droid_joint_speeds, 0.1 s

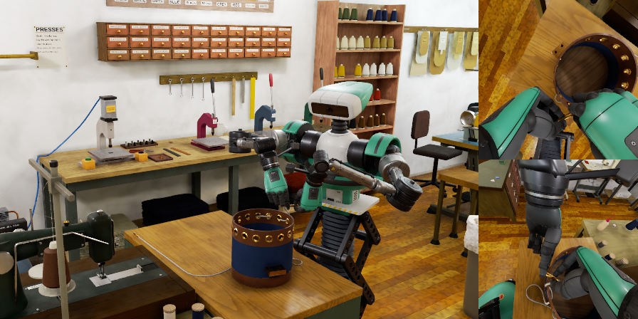R joints 99 22 -82 81 102 -74 24, 482 58 1104, -40 6 -91, 69 67 -26, 0, tips 15 35 125, 16 57 127, 7 44 74, -10 40 66, -21 39 59. L joints 78 40 -56 92 98 -104 106, 463 86 1101, -45 -72 -52, -37 -38 85, 0, tips 16 -36 124, 17 -55 126, 7 -45 63, -11 -43 56, -22 -42 51. Torso joints 295. Base. Camera 1899 1003 1708, -75 -62 -25, -64 77 2

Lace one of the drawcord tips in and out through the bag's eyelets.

[0.00, 0.00, 0.00, 0.00, 0.00, 0.00, 0.00, 1.00, 0.000, 0.000, 0.000, 0.001, -0.012, -0.007, 0.000, 0.000, 0.000, 0.000, 0.000, 0.000, 0.000, 0.000, 0.000, 0.00, 0.00, 0.00, 0.00, 0.00, 0.00, 0.00, 1.00, 0.000, 0.000, 0.000, 0.000, 0.000, 0.000, 0.000, 0.000, 0.000, 0.000, 0.000, 0.000, 0.000, 0.000, 0.000, 0.000, 0.000, 0.000, 0.00]
